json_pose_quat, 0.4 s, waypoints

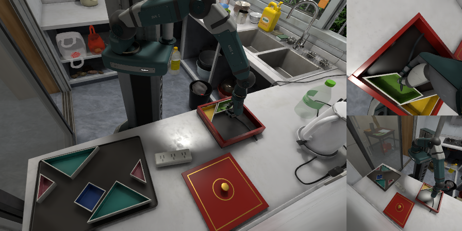R 110 548 798, -51 -33 -80, 67 43 -60, 1, tips 15 38 125, 21 55 125, 4 55 125. Base. Camera 809 308 1494, -65 -6 -76, -15 99 5
{"arm": {"position": [0.110, 0.548, 0.798], "rotation": [0.151, -0.453, -0.833, 0.280], "gripper": 0.001, "thumb": [0.015, 0.038, 0.125], "index": [0.021, 0.055, 0.125], "middle": [0.004, 0.055, 0.125]}, "base": [0.000, 0.000, 0.000]}

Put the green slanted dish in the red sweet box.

{"arm": {"position": [0.110, 0.547, 0.797], "gripper": 0.000, "thumb": [0.014, 0.039, 0.124], "index": [0.021, 0.054, 0.125], "middle": [0.004, 0.053, 0.125]}}
